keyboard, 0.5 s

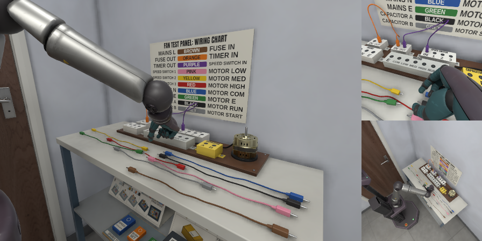R -91 217 606, -45 83 34, 61 1 80, 12, tips 15 28 124, 15 66 125, 7 44 75, -10 41 66, -21 39 59. Base. Camera 302, 0 25 97, 100 0 0

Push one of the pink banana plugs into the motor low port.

> a2 f50 s9 i2 j3
